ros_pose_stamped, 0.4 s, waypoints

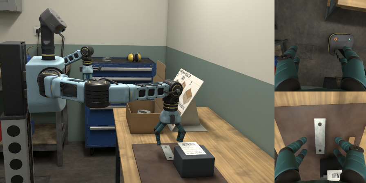R 544 -394 67, 0 0 -100, 99 -13 0, 70, tips 18 -42 132, 19 45 132, -19 44 131, -19 -45 131. L 262 395 137, 0 0 -100, 0 -100 0, 112, tips 19 66 131, 19 -66 131, -19 -66 131, -19 66 131. Base. Camera 145 -1464 538, 23 95 -23, 97 -23 3
right_pose: {position: {x: 0.5436, y: -0.3944, z: 0.0669}, orientation: {x: 0.752, y: 0.659, z: 0.000, w: 0.000}}
right_gripper: {position: 0.0702}
right_thumb: {thumb_x: 0.0185, thumb_y: -0.0415, thumb_z: 0.1317}
right_index: {index_x: 0.0186, index_y: 0.0448, index_z: 0.1315}
right_middle: {middle_x: -0.0186, middle_y: 0.0444, middle_z: 0.1313}
right_ring: {ring_x: -0.0186, ring_y: -0.0448, ring_z: 0.1314}
left_pose: {position: {x: 0.2617, y: 0.3951, z: 0.1371}, orientation: {x: 1.000, y: 0.000, z: -0.002, w: 0.001}}
left_gripper: {position: 0.1117}
left_thumb: {thumb_x: 0.0186, thumb_y: 0.0660, thumb_z: 0.1311}
left_index: {index_x: 0.0186, index_y: -0.0661, index_z: 0.1310}
left_middle: {middle_x: -0.0186, middle_y: -0.0661, middle_z: 0.1310}
left_ring: {ring_x: -0.0186, ring_y: 0.0660, ring_z: 0.1311}
base: {forward: 0.0000, left: 0.0000, turn_left: 0.000}

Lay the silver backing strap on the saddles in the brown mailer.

right_pose: {position: {x: 0.5440, y: -0.3941, z: 0.0229}, orientation: {x: 0.752, y: 0.659, z: -0.003, w: 0.001}}
right_gripper: {position: 0.0548}
right_thumb: {thumb_x: 0.0185, thumb_y: -0.0352, thumb_z: 0.1317}
right_index: {index_x: 0.0186, index_y: 0.0366, index_z: 0.1316}
right_middle: {middle_x: -0.0186, middle_y: 0.0358, middle_z: 0.1314}
right_ring: {ring_x: -0.0186, ring_y: -0.0362, ring_z: 0.1315}
left_pose: {position: {x: 0.2615, y: 0.3956, z: 0.1369}, orientation: {x: 1.000, y: 0.000, z: -0.001, w: 0.001}}
base: {forward: -0.0002, left: 0.0009, turn_left: 0.000}
